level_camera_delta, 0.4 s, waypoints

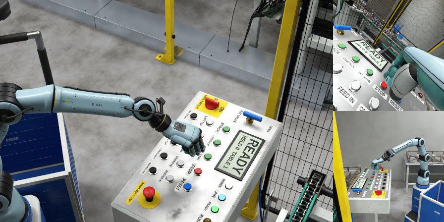R 81 1378 1116, 27 96 -8, 92 -28 -26, 0, tips 25 52 95, 21 57 148, 7 52 89, -12 48 79, -26 46 71. Camera 2406, -1 72 69, 100 2 0

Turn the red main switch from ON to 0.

R554510678501479502500t500500500i500500500m500500500r500500501l500500500
